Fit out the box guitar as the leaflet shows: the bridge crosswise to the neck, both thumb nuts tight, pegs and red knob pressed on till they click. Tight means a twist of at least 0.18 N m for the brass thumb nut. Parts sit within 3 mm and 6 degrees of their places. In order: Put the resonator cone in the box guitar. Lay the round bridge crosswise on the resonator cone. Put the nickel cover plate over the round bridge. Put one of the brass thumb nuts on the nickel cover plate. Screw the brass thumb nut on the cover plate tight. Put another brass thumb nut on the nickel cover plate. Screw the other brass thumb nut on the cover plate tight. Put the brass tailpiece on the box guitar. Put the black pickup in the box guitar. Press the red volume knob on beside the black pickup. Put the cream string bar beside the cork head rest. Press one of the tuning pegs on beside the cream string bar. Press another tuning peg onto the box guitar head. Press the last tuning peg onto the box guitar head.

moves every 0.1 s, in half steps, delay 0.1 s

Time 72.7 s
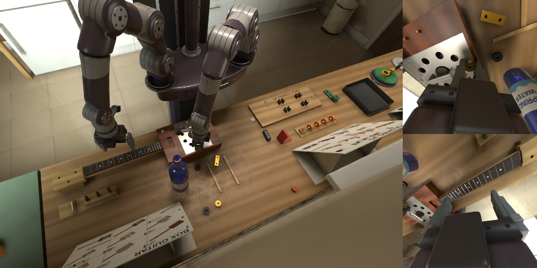C559 R430690345500600500400500493094e448573377 L508720362500600500473500404023e523601391

L499500502502624501500
L499500502502626501500
L499500502501624503500
L499500502501624503500
L499500502501624503500
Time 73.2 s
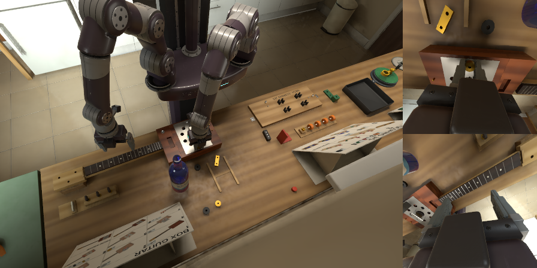C559 R430690344500600500400500493094e448573377 L508720362500600500402500482023e523601391

L499500502499624502500
L499500502499626502500
L499500502501624503500
L499500502501622503500
L499500502501622503500
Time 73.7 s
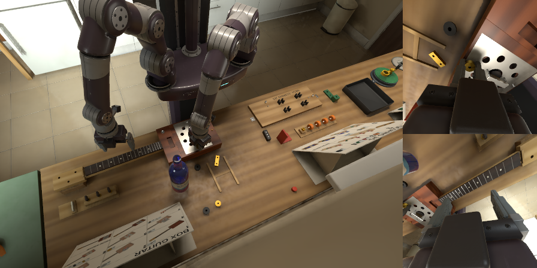C559 R430690344500600500400500493094e448573377 L508720362500600500441500581023e523601392

L499500502501624503500
L499500502501624503500
L499500502501624503500
L499500502500624500500
L499500502499626502500
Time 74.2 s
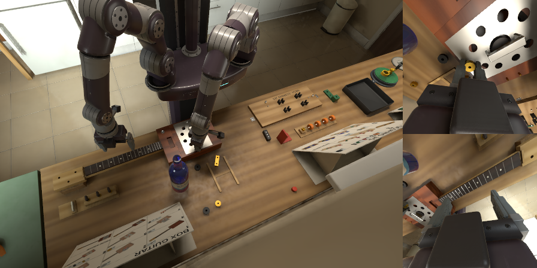C559 R430690344500600500400500493094e448573377 L509720361500600500547500588023e524602391

L501500503501624503500
L501500503501624503500
L501500503499624502500
L501500503499616502500
L501500503500574500500
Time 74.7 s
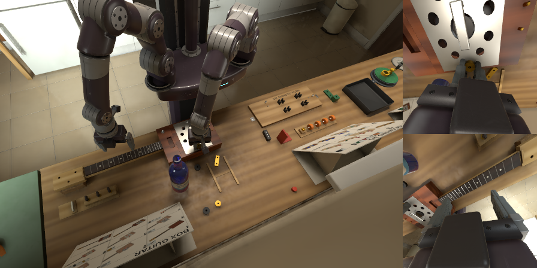C559 R430690344500600500400500493094e448573377 L508720361500600500600500497023e524602391

L501500503500530500500
hold
hold
L501500503500450500510
L503500503500400500509
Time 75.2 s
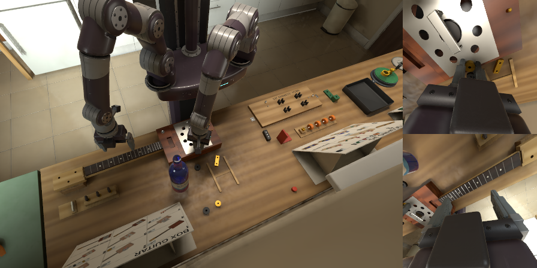C559 R430690344500600500400500493094e448573377 L508720361500600500597500477023e523602392

L503500503500378500500
L501498503500378500500
L501498503499378497500
L501498503499376497500
L501498503500376500500
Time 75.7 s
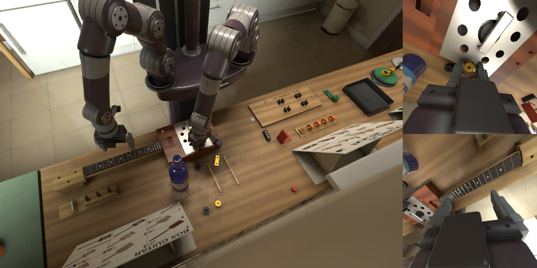C559 R430690344500600500400500493094e448573377 L509720362501600500565500576032e524602391

L501498503500378500500
L501498503501378498500
L499498502499378497500
L499498502498376499500
L501498503500376500500
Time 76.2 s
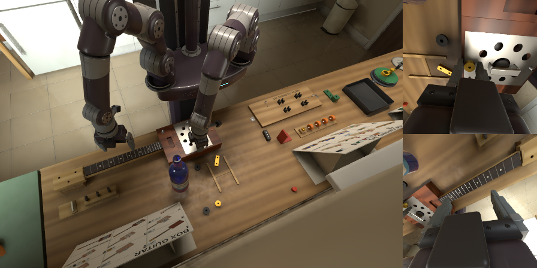C559 R430690344500600500400500493094e448573377 L508720362501600500461500592032e524602392

L501498503500374500500
L499498502500374500500
L499500502498378499500
L501500503501378498500
L501498503501376498500
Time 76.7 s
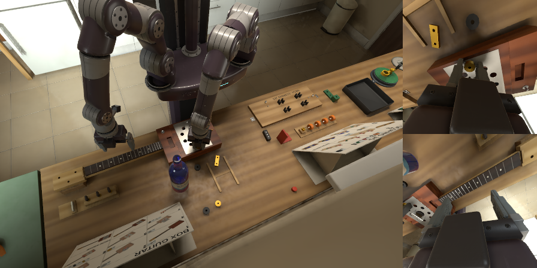C559 R430690344500600500400500493094e448573377 L508720362500600500400500504032e524602392

L502498501498376499500
L502498501498376499500
L501498503500384500500
L499498502500424500500
hold
